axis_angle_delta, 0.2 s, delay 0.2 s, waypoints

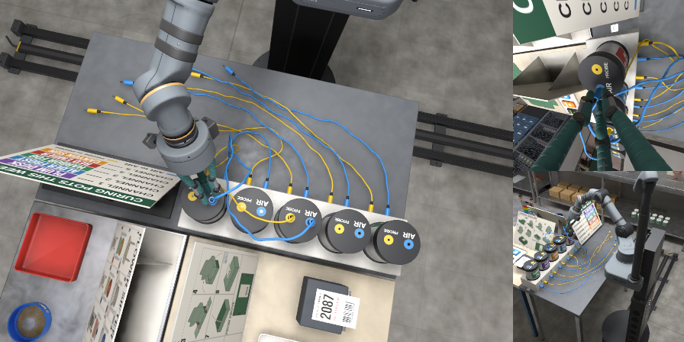R 672 -170 238, 38 26 -89, -74 -49 -46, 17. Base. Camera 769 -69 1058, -20 -1 -98, -19 98 3

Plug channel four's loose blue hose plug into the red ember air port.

position: -0.2 0.0 -1.4; rotation: -0.56 0.82 0.10 1.2; gripper: 0.0
base: 0.0 -0.1 0.0
